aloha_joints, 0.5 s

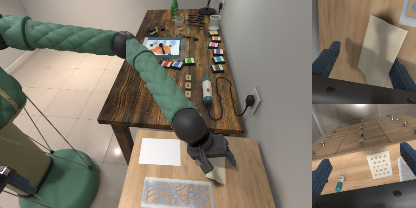R joints 69 64 -46 126 97 -115 60, 589 -352 1118, 0 0 -100, 0 100 0, 110. L joints 79 14 -83 74 51 -72 149, 1002 -91 895, 53 -5 -84, -84 7 -54, 74. Torso joints 633. Camera 867 -366 1456, -14 67 -73, 99 14 -6
[1.370, 0.238, -1.449, 1.286, 0.885, -1.251, 2.592, 0.67, 1.204, 1.122, -0.800, 2.200, 1.695, -2.013, 1.044, 1.00, 0.633]

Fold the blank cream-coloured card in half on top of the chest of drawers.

[1.386, 0.188, -1.405, 1.164, 1.077, -1.378, 2.458, 1.00, 1.204, 1.121, -0.800, 2.200, 1.695, -2.013, 1.044, 1.00, 0.633]
